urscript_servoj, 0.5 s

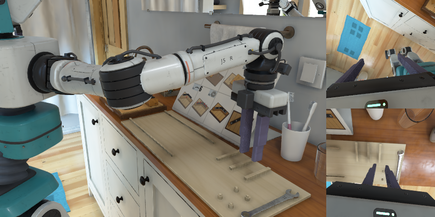R joints 75 120 -68 76 96 -100 -1, 129 -728 95, 0 1 -100, -65 -76 -1, 34. L joints 155 68 -116 121 -51 108 -125, 290 300 223, 0 -1 -100, 0 -100 1, 128. Torso joints 346. Base. Camera -497 -796 439, 84 41 -36, 43 -90 -1
servoj([1.3004, 2.0873, -1.1881, 1.3311, 1.6729, -1.7461, -0.0192]) # right
rq_move(188) # right
servoj([2.7118, 1.1808, -2.0198, 2.1176, -0.8921, 1.8835, -2.1854]) # left
rq_move(0) # left
set_torso([0.346])
set_base([0.000, 0.000, 0.0000])

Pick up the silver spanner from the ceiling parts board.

servoj([1.3141, 2.0083, -1.3151, 0.9548, 1.6434, -1.6513, -0.4071]) # right
set_base([0.000, 0.000, 0.0003])
